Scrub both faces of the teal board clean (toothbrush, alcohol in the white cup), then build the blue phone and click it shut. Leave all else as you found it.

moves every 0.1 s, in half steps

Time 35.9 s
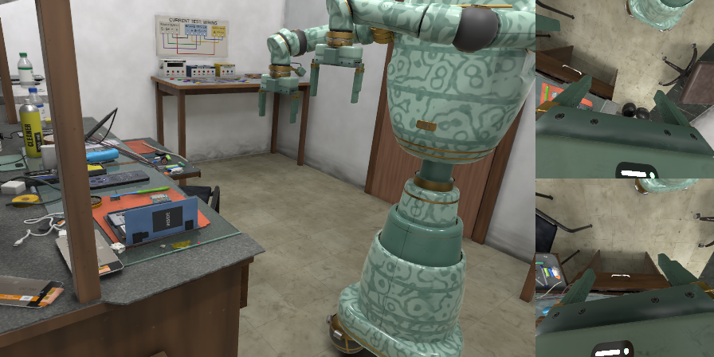C521 R512562551500600501578501437110e528506620 L546537504500600500577500437110e609491469

hold
R508504485498502502500 L509508491500506500500
R521514462496504503500 L523522479500514500500
R535522438493506507500 L539538463500522500500
R545528417488506511500 L551548450500530500500
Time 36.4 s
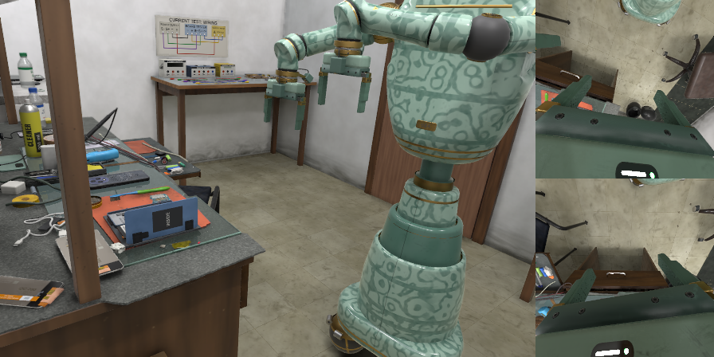C521 R517566541496600497576501434110e527510615 L551544498499600500568500427110e613495463

R551532408487508510500 L558556445500536498500
R551534408487508510500 L560558444500536498500
R549534408487508510500 L560558444500536500500e561560450
R551534408488508511500 L560556445500536500500e564560458
R545528419489508509500 L560556445500536498500e565554464
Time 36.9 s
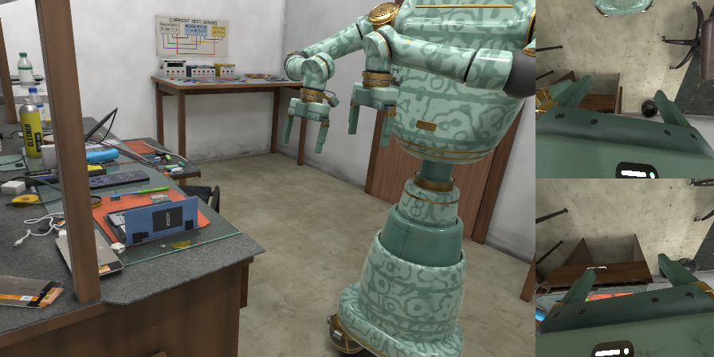C521 R530576515485598487570501429110e528524596 L567559483499600500539500408110e629511447

R535522438491506507500 L558556443500536498500e569550469
R521514464493502505500 L558558445500536500500
R508504487 L558556447500536500500
L551548454498530498500
L537536465498522498500
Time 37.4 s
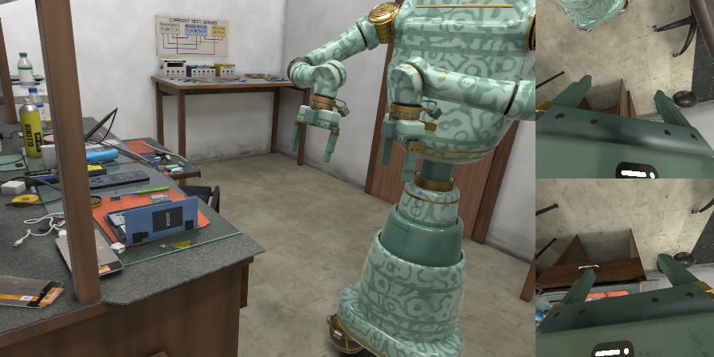C521 R534578508482597483569500428110e531528588 L582574468500600500509500400110e648523440

L521522479500528500500
L509508491500544500500
L502500500500566500500e503512506
L500498502500588500500
L500500502500600500500
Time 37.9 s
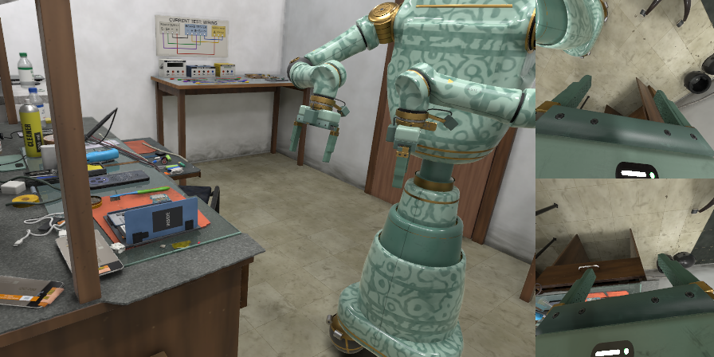C521 R533578508482597483569500428110e531528588 L584576466500600500451500413110e652526441

L500500502500604500500
L502498500500604500500e501514508
L502498500500604500500
L500500500500604500500
L500500500500604500500
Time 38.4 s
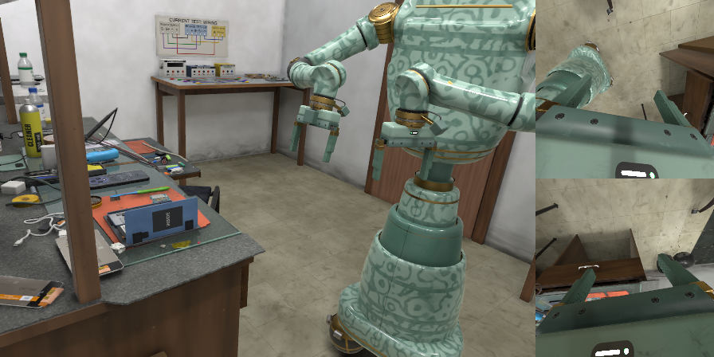C521 R533578508482597483569500428110e531528588 L583576466500600500400500494110e652529442

L502500502502604500500e503516510
L500498502502604500500
L500500500500604500500
L500500500500602500500
L502498500500602500500e503514510
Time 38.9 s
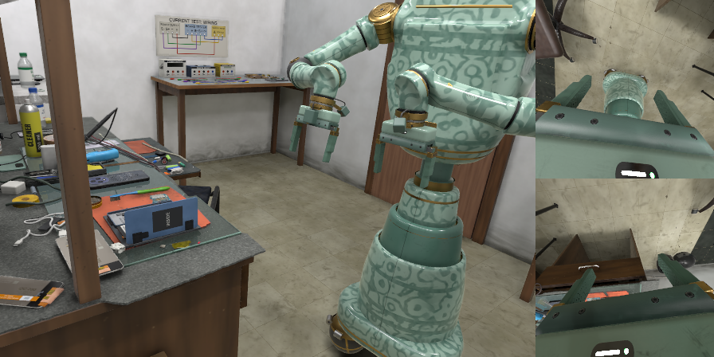C521 R533578508482597483569500428110e531528588 L583576466501600500440500580110e652532445

L502498500500604502500
L500500502500604500500
L500500502500604500500
L500500500502604500500e502516512
L500500500502604500500
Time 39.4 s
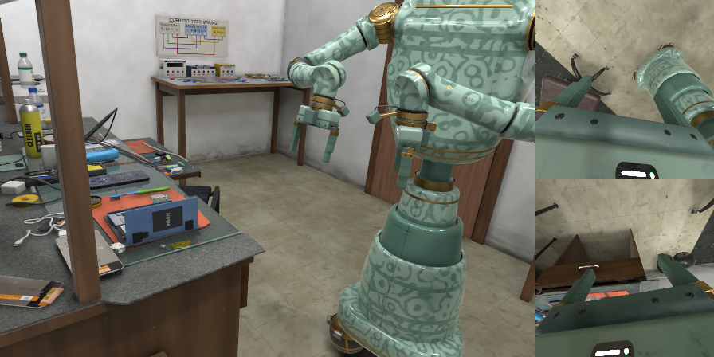C521 R533578508482597483569500428110e531528588 L583576466500600500534500594110e652536448

L500498500500592500500
L502498500500572500500
L502500500500544500500
L500500500500518500500
hold
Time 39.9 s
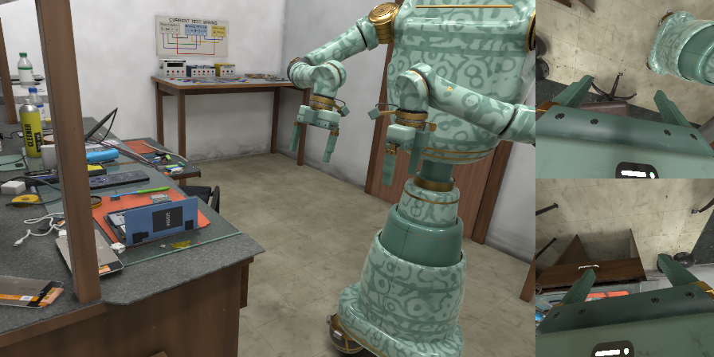C521 R533578508482597483569500428110e531528588 L583576466500600500573500569110e652537449

hold
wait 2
B502499500
B504497499
B506496499
L500500502 B507495498
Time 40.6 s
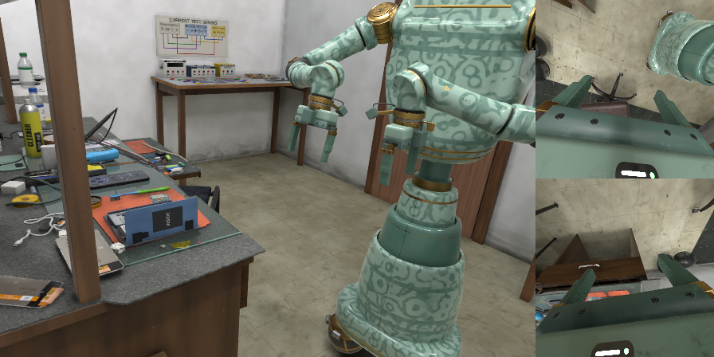C521 R531578508482597483569500428110e529528588 L581576466500600500573500569110e650537449

B509494498
B511492498
B513491497
B514490497
B516489497
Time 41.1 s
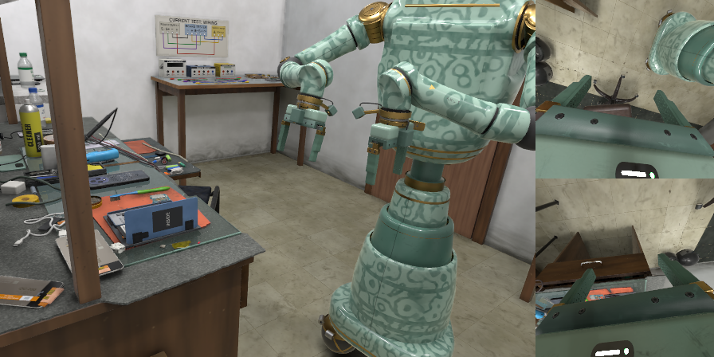C521 R523578508482597483568500427110e522528588 L573576466500600500573500568110e641537448

B517488496
B519487496
B520486496
B521485495
B523484495
